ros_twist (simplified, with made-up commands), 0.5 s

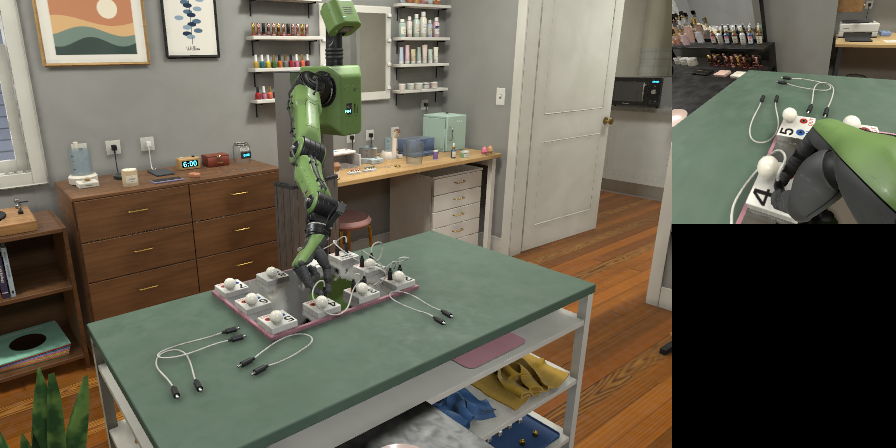R 585 -660 895, 56 -2 -83, -21 -97 -11, 0, tips 15 37 123, 16 58 124, 7 44 63, -10 43 56. Base. Camera 1385 -1508 1415, -64 71 -29, 75 66 -2

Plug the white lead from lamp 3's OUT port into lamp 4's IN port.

twist: {linear: {x: -0.002, y: 0.004, z: -0.003}, angular: {x: 0.00, y: 0.00, z: 0.00}}
gripper: {position: 0.000}
thumb: {thumb_x: 0.001, thumb_y: 0.006, thumb_z: -0.003}
index: {index_x: 0.000, index_y: -0.004, index_z: -0.002}
middle: {middle_x: 0.000, middle_y: 0.000, middle_z: 0.000}
ring: {ring_x: 0.000, ring_y: 0.000, ring_z: 0.000}
cmd_vel: {linear: {x: 0.000, y: 0.000}, angular: {z: 0.000}}
